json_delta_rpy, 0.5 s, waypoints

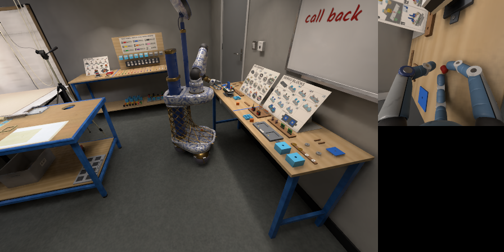R 289 329 743, 86 -12 -50, -49 9 -87, 25, tips 0 -20 147, 18 11 146, -18 10 147. Base. Camera 366 -1544 1392, -23 82 -53, 97 21 -9

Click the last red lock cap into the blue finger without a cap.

{"arm": {"position": {"x": 3.6, "y": -0.6, "z": -2.2}, "rotation": {"roll": 0.1, "pitch": 0.1, "yaw": 0.1}, "grip": 0.07, "thumb": {"thumb_x": 0.0, "thumb_y": 7.8, "thumb_z": 0.0}, "index": {"index_x": -6.4, "index_y": -4.4, "index_z": 0.1}, "middle": {"middle_x": 7.4, "middle_y": -4.2, "middle_z": -0.8}}, "base": {"forward": 0.5, "left": 0.2, "turn_left": 0.0}}
